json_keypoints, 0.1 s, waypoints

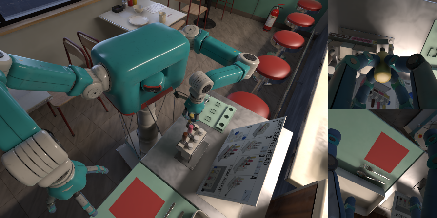R 359 -477 1199, 0 0 -100, 0 100 0, 126, tips 0 -73 123, 72 0 123, 0 72 123, -72 0 123. L 330 21 1050, 1 -1 -100, -93 38 -1, 14, tips 0 13 122, 13 0 122, 0 -14 122, -15 0 122. Base. Camera 578 -403 1699, -44 43 -79, 66 75 4
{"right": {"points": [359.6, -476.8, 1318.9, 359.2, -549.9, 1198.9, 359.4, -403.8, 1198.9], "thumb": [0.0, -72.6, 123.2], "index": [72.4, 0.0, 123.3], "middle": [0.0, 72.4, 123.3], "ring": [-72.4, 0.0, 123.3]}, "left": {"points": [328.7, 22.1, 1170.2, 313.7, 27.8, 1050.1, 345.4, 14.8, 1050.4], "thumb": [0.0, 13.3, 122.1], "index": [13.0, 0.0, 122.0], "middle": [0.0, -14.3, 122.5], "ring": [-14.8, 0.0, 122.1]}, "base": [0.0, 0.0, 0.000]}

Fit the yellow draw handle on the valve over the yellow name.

{"right": {"points": [359.4, -476.8, 1318.9, 359.4, -549.8, 1198.8, 359.6, -403.7, 1198.9]}, "left": {"points": [334.6, 23.0, 1166.1, 326.1, 26.2, 1046.0, 344.6, 18.5, 1046.1], "thumb": [0.0, -6.6, 109.2], "index": [-13.3, 0.0, 103.9], "middle": [0.0, 13.9, 103.1], "ring": [11.5, 0.0, 103.8]}, "base": [1.0, 0.0, 0.000]}
